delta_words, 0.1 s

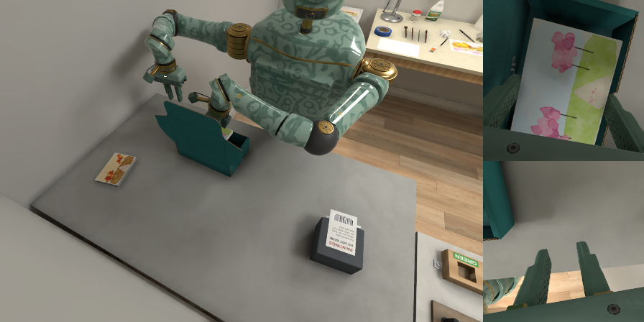R -258 565 735, 0 100 2, -94 0 33, 30. L -105 592 572, -27 95 14, 46 0 89, 89. Base. Camera 707, 0 80 60, 100 0 0

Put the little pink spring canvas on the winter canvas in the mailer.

R right 0 L down 16 away 1 close 6 B500500500
